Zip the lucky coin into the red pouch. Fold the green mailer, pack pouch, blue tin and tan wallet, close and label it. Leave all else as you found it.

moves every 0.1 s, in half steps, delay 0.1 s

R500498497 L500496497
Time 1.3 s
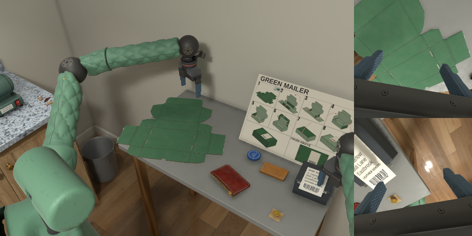C539 R608724409500600500552500415110e570687289 L497708549500600500552500415110e371670545

R499494499 L500494497
R499488499e503496514 L500486497e516490501
R497478497e503484511 L498476496e516480501
R498466496e503474511 L498464496e516468501
R498458496e505466513 L498458496e516460501
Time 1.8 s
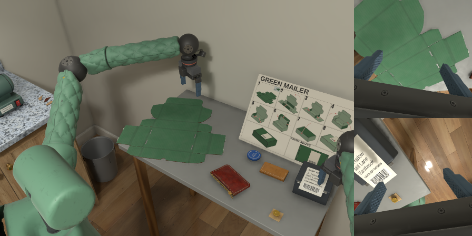C539 R608722409500600500552500415110e570684289 L497706549500600500552500415110e371668545

R500450497e503460514 L500450497e517454499
R500444497e502458516 L500442497e517454499
R499446499e502460516 L500444497e517456499
R499454499e503464514 L498452496e517460499
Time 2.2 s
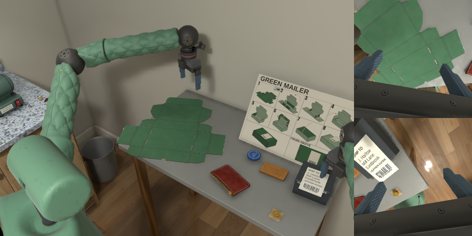C539 R608711409500600500552500415110e569673289 L497694549500600500552500415110e371657545

R500460497e503468514 L497458497e516462501
R500458497e505468513 L499456499e517462502
R498454496e505464513 L500454497e518458501
R498456496e503462514 L498456496e517456499
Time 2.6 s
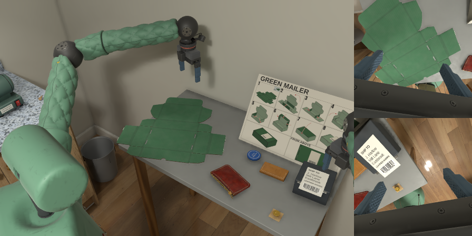C539 R608704409500600500552500415110e569667289 L497687549500600500552500415110e371651545

R498458496e503464514 L498458496e517460499
R499460499e503468514 L500458497e518462501
R499456499e505466515 L500454497e518460501
R500458497e503464514 L498456496e518458501
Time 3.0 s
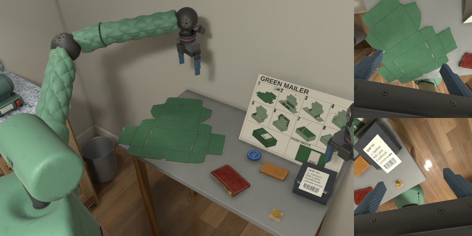C539 R607694409500600500552500415110e569656289 L497677549500600500552500415110e371640545

R498456496e503464514 L498456496e517458499
R498456496e503464514 L498454496e518460501
R498456496e505466515 L498454496e518460501
R500456497e505464515 L500454497e518458501
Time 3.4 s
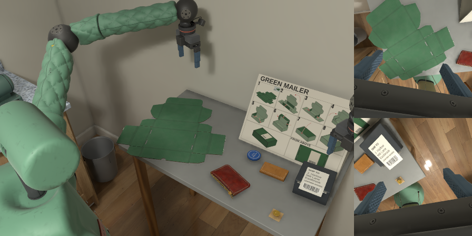C539 R607686409500600500552500415110e569649289 L497670549500600500552500415110e371634545

R500458497e505464515 L500458497e518458501
R500454497e505462515 L499454499e518456501
R497450497e505458515 L497450497e518454501
R497452497e503460514 L498450496e518454501
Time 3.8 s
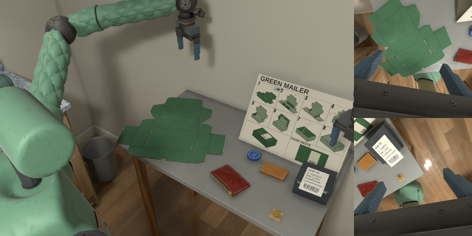C539 R608677409500600500552500415110e569640289 L497661549500600500552500415110e371624545

R498454496e503460514 L498452496e520454499
R500460497e505464515 L498458496e518458501
R500468497e505468515 L500468497e518462501
R500480497e505482515 L500478497e518474501
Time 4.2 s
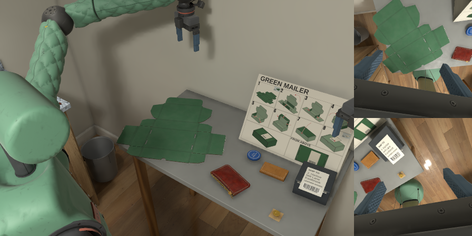C539 R608667409500600500552500415110e569629289 L497651549500600500552500415110e371613545

hold
hold
hold
R497494497
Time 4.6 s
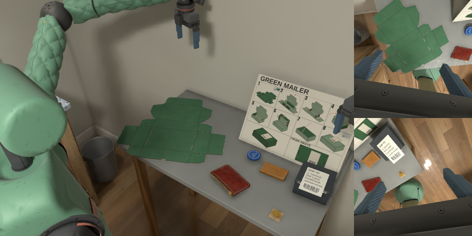C539 R608666409500600500552500415110e570628289 L497650549500600500552500415110e371612545

hold
hold
B499497508
B497493523
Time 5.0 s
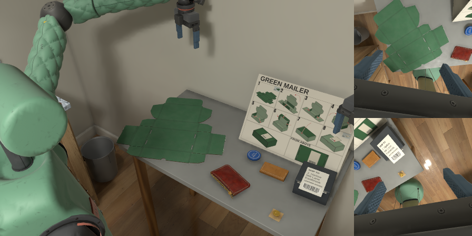C539 R607666409500600500552500415110e569628289 L497649549500600500552500415110e370612545

B494488540
B492483554
B491480562
B491478568
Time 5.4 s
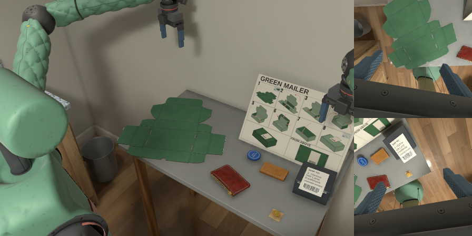C539 R601666426500600500561500421110e576628302 L477650554500600500561500421110e351612537

B491479566
B492481559
B493485549
B495490533
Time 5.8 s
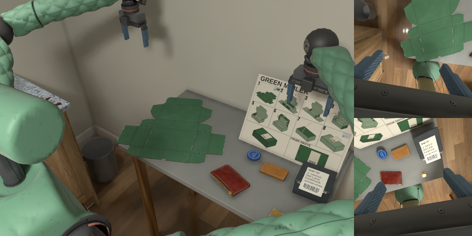C539 R585666457500600500576500435110e586628333 L437649556500600500576500435110e315612513

B497496516
hold
hold
hold
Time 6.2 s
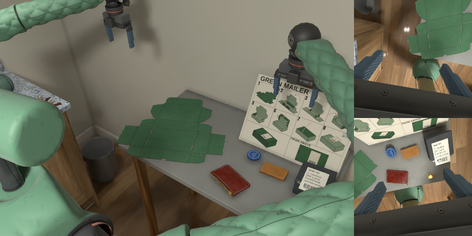C539 R580666463500600500578500438110e586628337 L428649556500600500578500438110e311612509

hold
hold
B500500500 E493503
E474510
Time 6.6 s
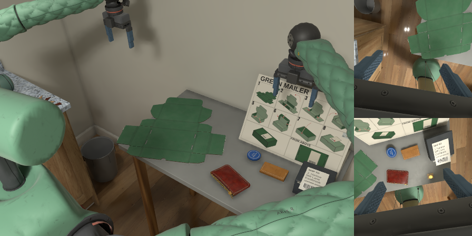C539 R580666463500600500578500438110e586628337 L428649556500600500578500438110e310612509

E453518
L501498497 E446521
E460516
hold
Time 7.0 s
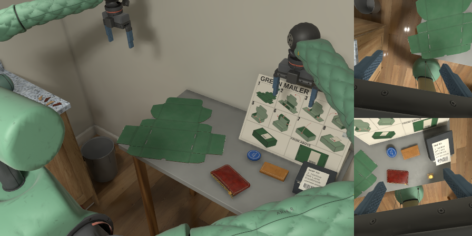C539 R580666464500600500578500438110e586628337 L428649556500600500579500438110e310612509

hold
hold
hold
hold
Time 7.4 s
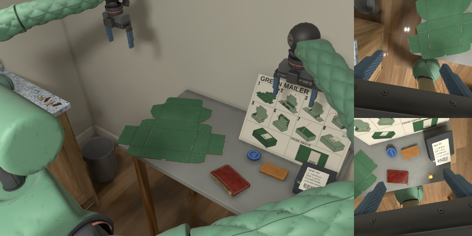C539 R580666463500600500578500438110e586628337 L428649556500600500579500438110e310612509

hold
R448506522517524527500
R397512548534548555500
R384502554534560570500e512570493
R392482548528562575500e510562490
